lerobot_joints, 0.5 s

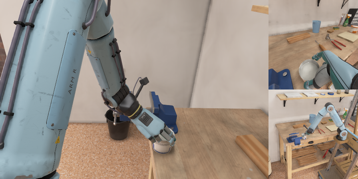R joints 15 30 -2 123 111 -52 12, 650 -357 958, 35 -42 -84, -76 -64 0, 83, tips 15 -1 124, 23 95 127, 6 100 125, -10 40 66, -21 39 60. Torso joints 632. Camera 89 -224 1434, 88 -4 -46, -3 -100 4
{"j1.pos": 14.9, "j2.pos": 29.6, "j3.pos": -1.8, "j4.pos": 123.3, "j5.pos": 110.8, "j6.pos": -51.6, "j7.pos": 12.2, "grip.pos": 87, "thumb_x.pos": 15.0, "thumb_y.pos": -0.9, "thumb_z.pos": 124.4, "index_x.pos": 23.1, "index_y.pos": 95.4, "index_z.pos": 126.8, "middle_x.pos": 6.1, "middle_y.pos": 99.8, "middle_z.pos": 125.1, "ring_x.pos": -9.8, "ring_y.pos": 40.0, "ring_z.pos": 66.1, "little_x.pos": -21.5, "little_y.pos": 38.7, "little_z.pos": 60.0, "t1.pos": 631.9}

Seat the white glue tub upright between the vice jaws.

{"j1.pos": 14.7, "j2.pos": 31.5, "j3.pos": -2.6, "j4.pos": 122.2, "j5.pos": 110.3, "j6.pos": -50.8, "j7.pos": 12.7, "grip.pos": 70, "thumb_x.pos": 15.0, "thumb_y.pos": 11.6, "thumb_z.pos": 124.2, "index_x.pos": 23.8, "index_y.pos": 90.1, "index_z.pos": 125.2, "middle_x.pos": 6.0, "middle_y.pos": 89.1, "middle_z.pos": 125.0, "ring_x.pos": -9.8, "ring_y.pos": 40.5, "ring_z.pos": 65.7, "little_x.pos": -21.4, "little_y.pos": 39.2, "little_z.pos": 59.0, "t1.pos": 630.7}
